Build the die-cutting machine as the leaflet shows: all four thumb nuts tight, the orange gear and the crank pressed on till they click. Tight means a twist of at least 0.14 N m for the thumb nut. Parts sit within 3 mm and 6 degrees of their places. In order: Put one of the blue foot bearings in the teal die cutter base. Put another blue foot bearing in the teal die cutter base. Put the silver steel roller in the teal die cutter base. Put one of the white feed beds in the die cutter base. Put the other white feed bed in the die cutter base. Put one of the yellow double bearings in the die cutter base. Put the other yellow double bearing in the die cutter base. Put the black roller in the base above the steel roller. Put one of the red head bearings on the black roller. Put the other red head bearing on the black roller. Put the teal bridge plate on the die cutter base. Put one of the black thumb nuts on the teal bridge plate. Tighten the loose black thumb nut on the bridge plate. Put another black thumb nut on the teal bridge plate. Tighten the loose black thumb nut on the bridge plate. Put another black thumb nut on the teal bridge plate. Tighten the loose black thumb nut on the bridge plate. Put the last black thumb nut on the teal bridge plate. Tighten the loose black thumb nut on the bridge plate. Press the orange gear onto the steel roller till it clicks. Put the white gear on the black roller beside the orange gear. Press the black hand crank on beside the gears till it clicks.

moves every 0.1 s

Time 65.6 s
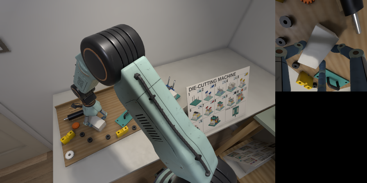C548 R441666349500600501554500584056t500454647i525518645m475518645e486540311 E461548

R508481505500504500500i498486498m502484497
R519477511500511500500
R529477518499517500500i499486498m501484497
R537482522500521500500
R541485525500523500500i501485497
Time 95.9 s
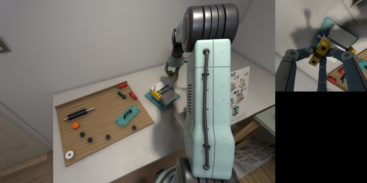C548 R554638409506600506422508438016t500480647i508510643m491510643e539535329 E461548

hold
R499502500501499499500
R499504500502499499500
R500505500
R500506500501500500500
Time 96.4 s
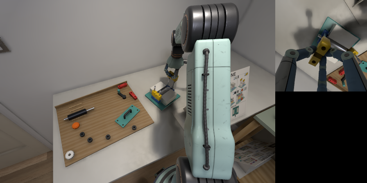C548 R554639409506600508422510438016t500480647i508510643m491510643e539535329 E461548

R500506500
R500505500
R500505500i496490495
R500506500
hold
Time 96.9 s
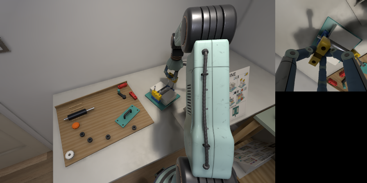C548 R554643409506599508422510438016t500480647i508510643m491510643e539536330 E461548

R500501500i494491496
hold
hold
hold
R500500499501500500500
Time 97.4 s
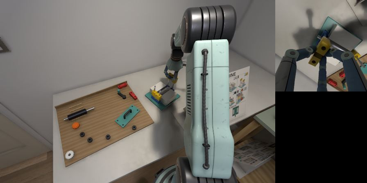C548 R554643409506599508422510438016t500480647i508510643m491510643e539536330 E461548

R500501499
R500502500501500500500
R500504500
R500505500
R500505500
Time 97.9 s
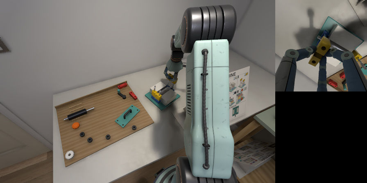C548 R554645409506599509422511438016t500480647i508510643m491510643e539536330 E461548

hold
hold
hold
R500509499
R500520500
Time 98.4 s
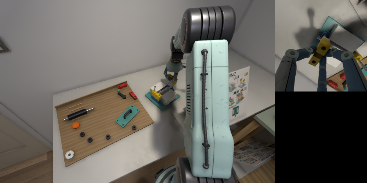C548 R554647409506599510422511438016t500480647i508510643m491510643e539537331 E461548

R500528500
R500530500
R499524500
R499516500t500511495i495494496m504494497
R500507500t500504499i499497499m501498499
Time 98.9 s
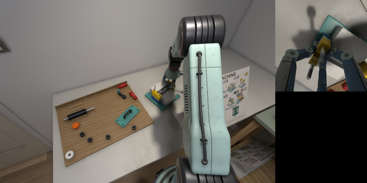C548 R554660409506599509422511438016t500480647i508511643m491510643e539543336 E461548

Rt500499500i501500500m499500500
Rt500497500i503502500m497501500
Rt500495499i505502500m495502500
Rt500492499i514505502m487504502
Rt500494499i514503503m487504503
